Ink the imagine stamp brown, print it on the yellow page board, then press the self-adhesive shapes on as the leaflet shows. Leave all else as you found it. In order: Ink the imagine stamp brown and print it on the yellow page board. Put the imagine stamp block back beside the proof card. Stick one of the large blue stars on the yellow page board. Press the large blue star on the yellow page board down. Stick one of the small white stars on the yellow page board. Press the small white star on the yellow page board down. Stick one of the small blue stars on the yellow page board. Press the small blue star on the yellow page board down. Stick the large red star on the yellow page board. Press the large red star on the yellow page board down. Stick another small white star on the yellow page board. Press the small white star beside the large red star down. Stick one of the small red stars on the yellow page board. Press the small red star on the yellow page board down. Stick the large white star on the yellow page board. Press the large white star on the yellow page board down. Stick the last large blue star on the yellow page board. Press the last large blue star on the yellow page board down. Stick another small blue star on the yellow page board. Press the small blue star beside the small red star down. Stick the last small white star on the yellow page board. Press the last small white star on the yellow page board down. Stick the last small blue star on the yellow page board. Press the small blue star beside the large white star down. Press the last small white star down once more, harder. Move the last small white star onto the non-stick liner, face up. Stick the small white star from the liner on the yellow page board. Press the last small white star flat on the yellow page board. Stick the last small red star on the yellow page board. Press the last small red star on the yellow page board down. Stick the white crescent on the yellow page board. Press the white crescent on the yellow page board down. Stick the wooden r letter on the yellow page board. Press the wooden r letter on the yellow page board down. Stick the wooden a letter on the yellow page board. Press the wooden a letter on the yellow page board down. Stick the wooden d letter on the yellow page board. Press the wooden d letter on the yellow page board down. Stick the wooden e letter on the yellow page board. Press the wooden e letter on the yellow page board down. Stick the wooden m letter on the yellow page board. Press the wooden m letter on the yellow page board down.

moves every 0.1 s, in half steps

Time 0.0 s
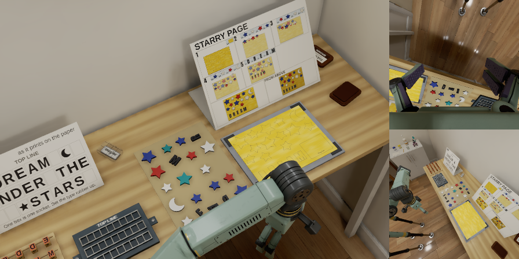C553 R542784381500600500436500423120e468751338

hold
R490494498503498501500
R475486491506496504500
R456478484508492508500
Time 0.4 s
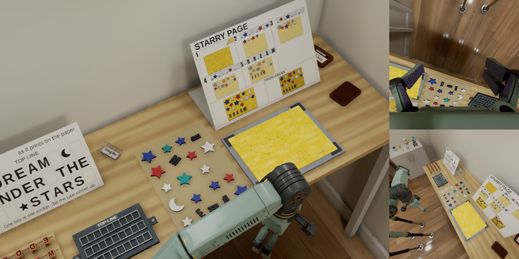C553 R539782380498600503437501422120e467751336

R439470478510488509500
R426462475513488510500e476490423
R419458473516486513500e483472399
R419458473516486513500e489476401
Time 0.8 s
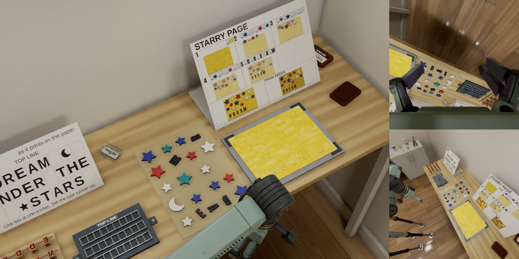C553 R522774375489599513445506416120e462748319

R419458471514486513500e496478398
R416458470514484513500e500482398
R417456472516484513500e502492408
R417456472517484515500e511490402
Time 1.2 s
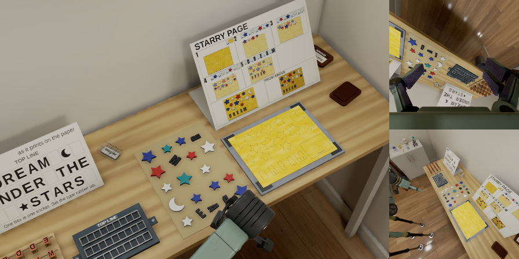C553 R506766369480595522453511412120e461745297

R416458470515484515500e516490404
R416456470514486513500e523490406
R414454471516486513500e520500418
R421458472516486513500e524500427
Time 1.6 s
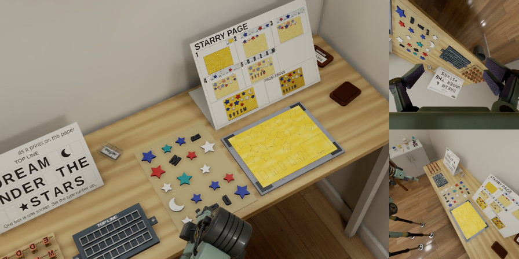C553 R486755362467589532463519409120e465744277

R432464477514486512500e529494434
R447472481510488509500e521496452
R461480486508492508500
R477488492504496505500
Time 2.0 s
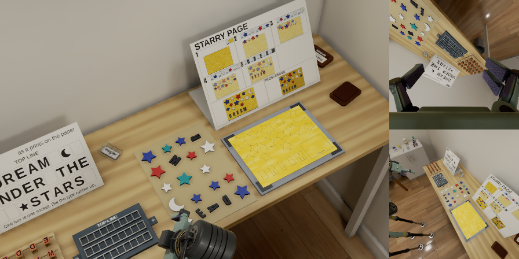C553 R475750359460585535468523408120e469744266

R490496498
hold
hold
hold
B502498498
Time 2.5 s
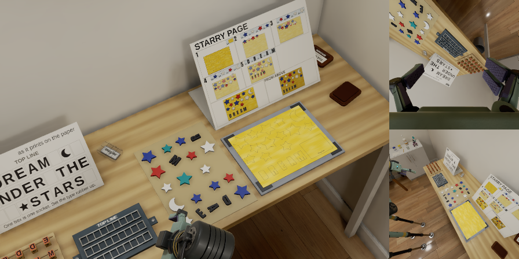C553 R474749358459584535468523408120e469744266

B508493491
B516485482
B523478473
B529471466
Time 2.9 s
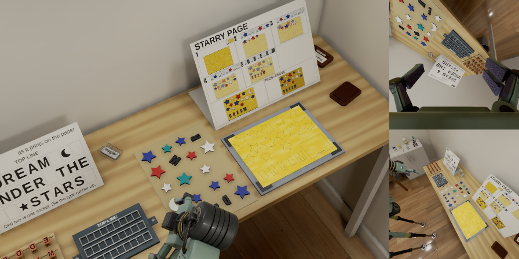C553 R478749372461584537464523410120e468745280

B534466461
B538462456
B540460453
B541459451
